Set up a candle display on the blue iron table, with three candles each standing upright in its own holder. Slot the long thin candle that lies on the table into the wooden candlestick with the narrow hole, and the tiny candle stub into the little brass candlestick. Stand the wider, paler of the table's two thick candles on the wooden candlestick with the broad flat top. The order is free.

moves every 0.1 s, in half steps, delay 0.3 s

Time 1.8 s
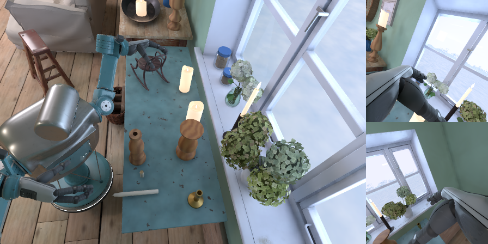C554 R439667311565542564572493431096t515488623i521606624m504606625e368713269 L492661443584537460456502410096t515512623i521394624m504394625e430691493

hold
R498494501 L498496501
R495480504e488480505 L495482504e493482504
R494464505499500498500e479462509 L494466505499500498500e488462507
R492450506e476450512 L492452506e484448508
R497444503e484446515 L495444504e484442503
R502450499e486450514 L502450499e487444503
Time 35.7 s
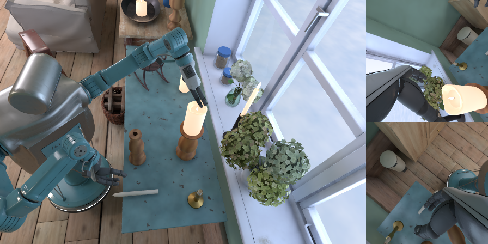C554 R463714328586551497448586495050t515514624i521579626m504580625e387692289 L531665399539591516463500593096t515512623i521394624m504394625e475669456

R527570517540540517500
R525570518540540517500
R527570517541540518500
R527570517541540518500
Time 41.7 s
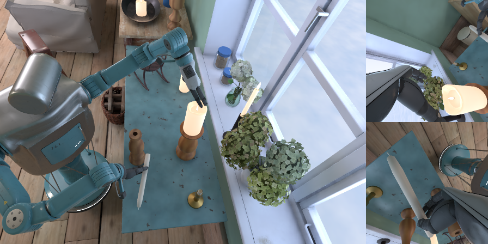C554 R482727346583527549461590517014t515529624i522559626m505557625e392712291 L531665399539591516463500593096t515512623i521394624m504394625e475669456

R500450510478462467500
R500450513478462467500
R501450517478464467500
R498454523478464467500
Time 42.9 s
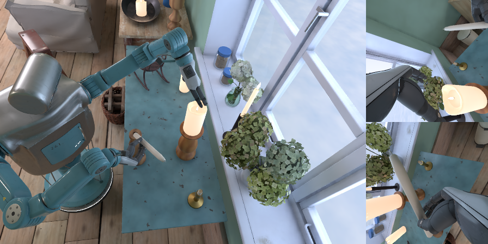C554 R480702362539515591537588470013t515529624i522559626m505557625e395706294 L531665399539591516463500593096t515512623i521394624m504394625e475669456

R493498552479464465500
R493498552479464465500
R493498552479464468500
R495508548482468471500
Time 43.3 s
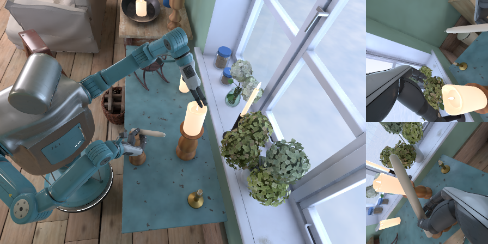C554 R478701373518523596564571471013t515529624i522559626m505557625e398707298 L531665399539591516463500593096t515512623i521394624m504394625e475669456

R496526539485474476500
R497538525489482483500
R499538511
R498528501499498498500
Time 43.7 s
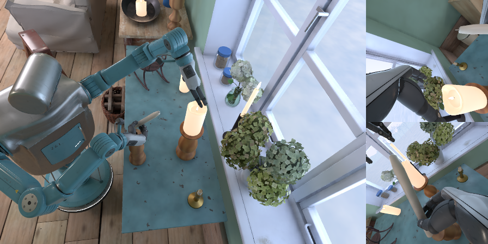C554 R476704384499536593585549482013t515529624i522559626m505557625e402708304 L531665400539591516463500593096t515512623i521394624m504394625e475669456

R499516498
hold
hold
hold
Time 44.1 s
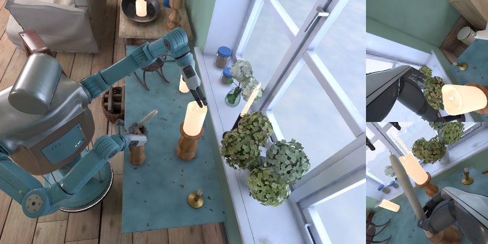C554 R475710385497538592588546484013t515529624i522559626m505557625e402712304 L531665399539591516463500593096t515512623i521394624m504394625e475669456

R502502499499500498500
R504506499496498498500
R504508499494498499500
R504508499493498498500
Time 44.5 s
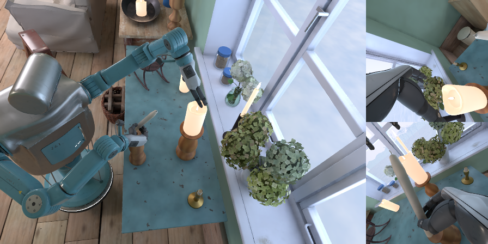C554 R475710385497538592588546484013t515529624i522559626m505557625e402712304 L531665399539591516463500593096t515512623i521394624m504394625e475669456

R503508497495498497500
R503508497496498498500
R503508500
R503506500
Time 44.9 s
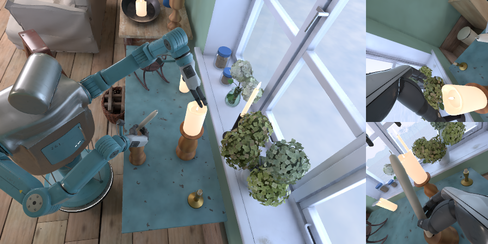C554 R476712385496542591589543484013t515529624i522559626m505557625e403712304 L531665399539591516463500593096t515512623i521394624m504394625e475669456

R503506500
R502502499499500496500
R500498500499500493500
R497496500498500488500
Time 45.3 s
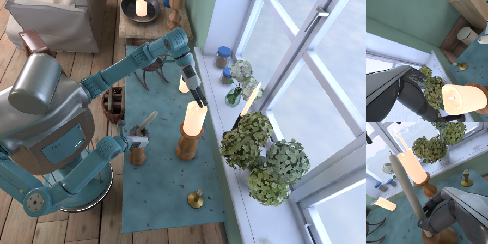C554 R477714385496543590589543484013t515529624i522559626m505557625e403712305 L531665399539591516463500593096t515512623i521394624m504394625e475669456

R496498501497500487500
R493498501497500484500
R493496501497500484500
R493496501497500484500t503524492m500495498
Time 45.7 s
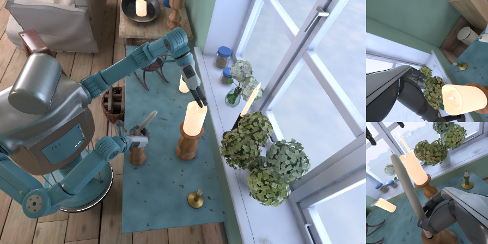C554 R476713385499545590592536483013t515529624i522559626m505556625e402713303 L531665399539591516463500593096t515512623i521394624m504394625e475669456

R493498501497500484500
R491496502497500484500
R491496502499500486500
R491498502499500486500
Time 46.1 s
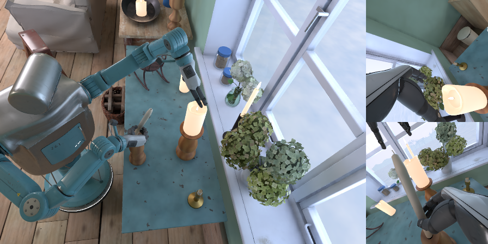C554 R475713385503546589595526483013t516529624i522559626m504556625e401714301 L531665399539591516463500593096t515512623i521394624m504394625e475669456

R491500502497500487500
R493500501497500487500
R494498502498498488500
R494500502500498490500
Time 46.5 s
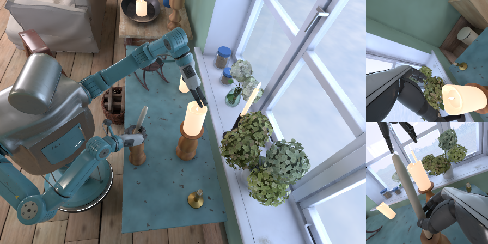C554 R473712386509547588597515482013t516529624i522559626m504556625e398716299 L531665399539591516463500593096t515512623i521394624m504394625e475669456

R493500501498500488500
R493502501498500488500
R491504502498500488500
R491506502497500490500
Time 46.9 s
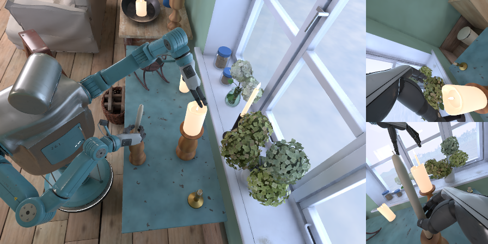C554 R472712386512547587598508483013t516529624i522559626m504556625e397717298 L531665399539591516463500593096t515512623i521394624m504394625e475669456

R491508502497500490500
R494512502
R500500500500500500500t500523492i498482493
R503498500
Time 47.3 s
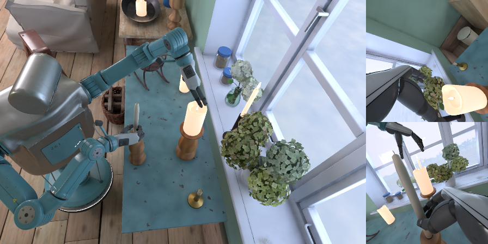C554 R470712386516547587598498482013t517530624i522559626m504556625e396719296 L531665399539591516463500593096t515512623i521394624m504394625e475669456

R503498500500500503500
hold
R500500500
hold
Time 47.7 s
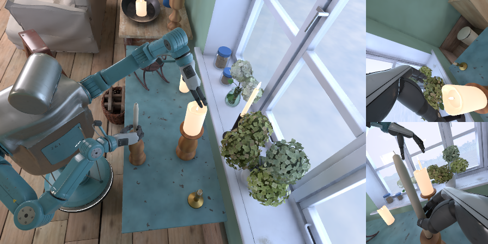C554 R471712386516547587598498482013t516530624i521559626m504556625e396719296 L531665399539591516463500593096t515512623i521394624m504394625e475669456

R497500503500500497500
R498500504
R498500504499500498500
R498500501497500497500
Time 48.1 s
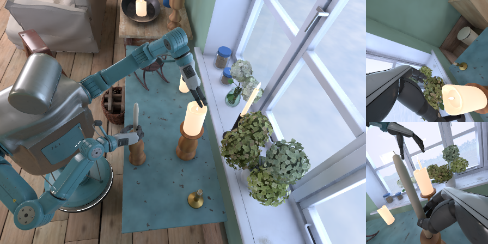C554 R470712386516547587598498482013t516530624i520559626m504557625e396719296 L531665399539591516463500593096t515512623i521394624m504394625e475669456

hold
Rt500522492i499481492
R500502500502500499500
R498504501
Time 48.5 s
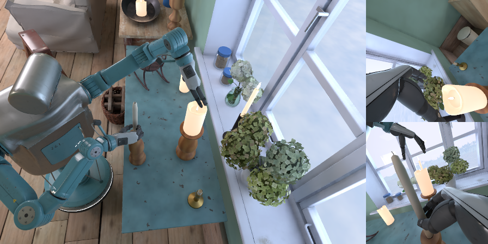C554 R470712386517548586598496482013t516530624i520559626m504557625e396719296 L531665399539591516463500593096t515512623i521394624m504394625e475669456

R498506501
R500506500
R501508502
R501512502
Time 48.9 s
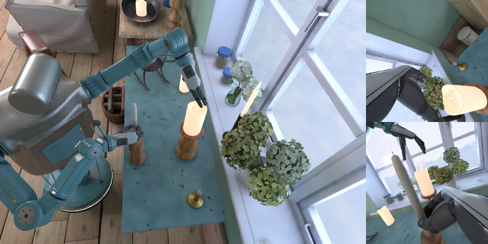C554 R470712386518547586598495482013t515530624i519559626m504557625e395720296 L531665399539591516463500593096t515512623i521394624m504394625e475669456

R500514500
R502516499
R503516500
R501514502
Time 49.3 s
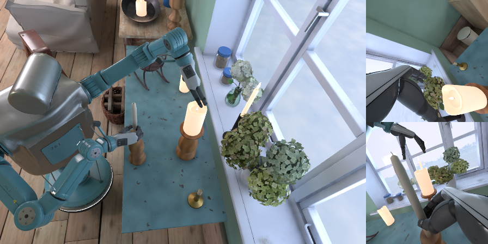C554 R470714386518547586598495482013t515530624i519559626m504557625e395721296 L531665399539591516463500593096t515512623i521394624m504394625e475669456

R500512500
R500512500
R502512499
R500510500
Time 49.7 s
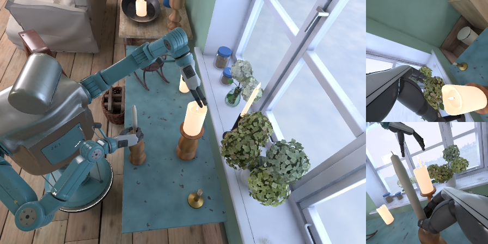C554 R470717387518547586598495482013t515530624i519559626m504556625e395723296 L531665399539591516463500593096t515512623i521394624m504394625e475669456

R500506500
hold
hold
R503506500t500516495i501487495m500497498
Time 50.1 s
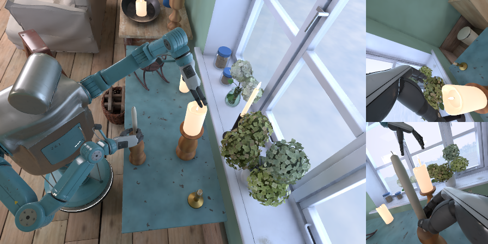C554 R470718386518547586598495482013t514530624i519559625m504556625e394724296 L531665399539591516463500593096t515512623i521394624m504394625e475669456

Rt500505499i501496499m500499500
Rt500499500i500501500m500501500
R502504499t500499500i499502500m500502500
R500500500t499499500i499502500m500503500
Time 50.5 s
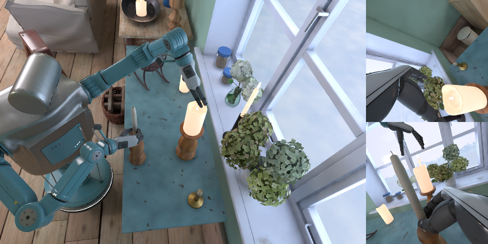C554 R470719386518547586598495483014t515529624i519559626m504556624e394724296 L531665399539591516463500593096t515512623i521394624m504394625e475669456

R499496498t500498500i499502500m500503501
R497486487t500494500i500507500m500509501
R495476468t500489499i501512499m500514500
R490462454t500486500i502516500m500517500
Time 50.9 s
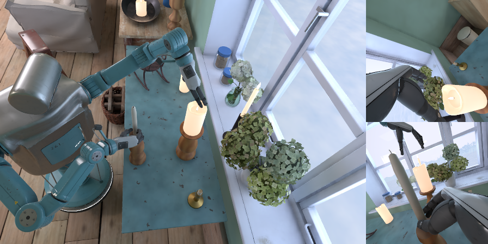C554 R470719386518547586598496482019t514527624i518562626m504559625e394724296 L531665399539591516463500593096t515512623i521394624m504394625e475669456

R488450448t500491500i502512500m500513500
R489436452t501497500
R493432459i501502500
R494438471
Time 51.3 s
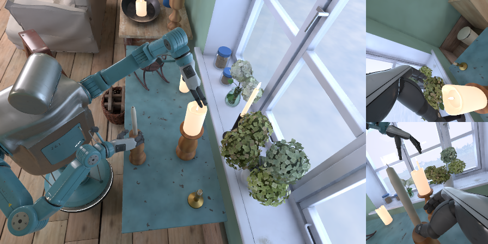C554 R469713379518547586598495482045t514515624i520575625m504575625e392721292 L531665399539591516463500593096t515512623i521394624m504394625e475669456

R496452483
R498472491
hold
hold
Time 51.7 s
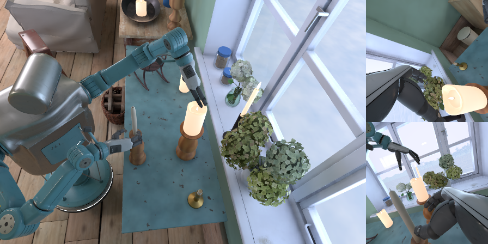C554 R467699371518547586598495482050t515514624i521579626m504579625e388712288 L531665399539591516463500593096t515512623i521394624m504394625e475669456

hold
hold
hold
hold
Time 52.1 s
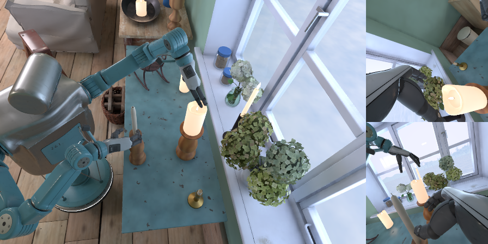C554 R467698371518547586598495482050t515514624i521579626m504579625e388711288 L531665399539591516463500593096t515512623i521394624m504394625e475669456

hold
hold
hold
hold
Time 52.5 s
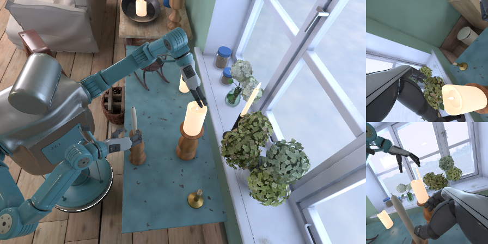C554 R467698371518547586598495482050t515514624i521579626m504579625e388711288 L531665399539591516463500593096t515512623i521394624m504394625e475669456

hold
hold
hold
hold
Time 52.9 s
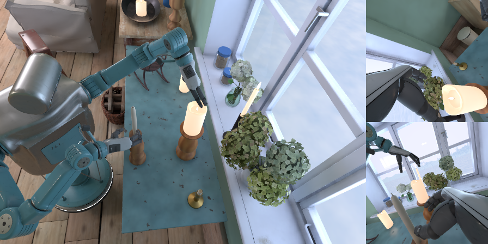C554 R467698371518547586598495482050t515514624i521579626m504579625e388711288 L531665399539591516463500593096t515512623i521394624m504394625e475669456

hold
hold
hold
hold
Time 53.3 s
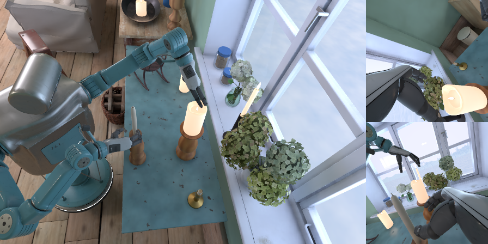C554 R467698371518547586598495482050t515514624i521579626m504579625e388711288 L531665399539591516463500593096t515512623i521394624m504394625e475669456

done
